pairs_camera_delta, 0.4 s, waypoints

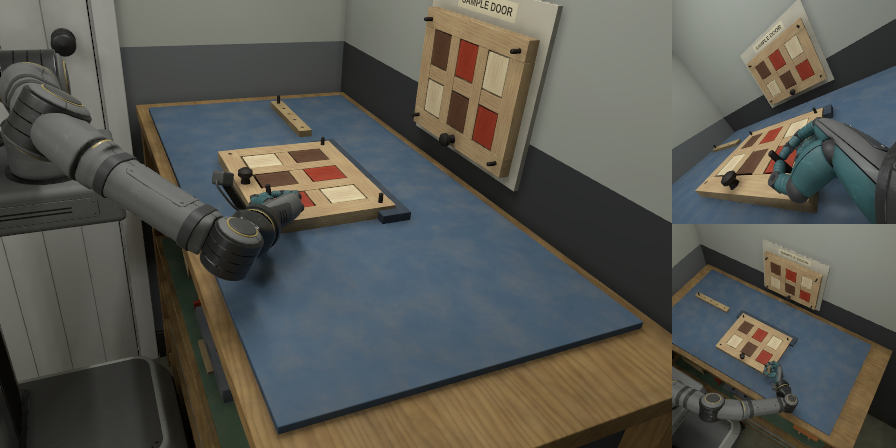R -105 -45 899, -39 -26 88, 92 -15 37, 0, tips 15 29 90, 16 45 92, 5 38 54. Base. Camera 482, 6 -87 -49

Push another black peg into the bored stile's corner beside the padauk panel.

position x=+0 y=+2 z=+2 rotation rx=-0.1 ry=+0.0 rz=+0.0 thumb thumb_x=+1 thumb_y=+4 thumb_z=-2 index index_x=+1 index_y=-4 index_z=-3 middle middle_x=+0 middle_y=-1 middle_z=+1 | base forward=+0 left=+0 turn_left=+0.0
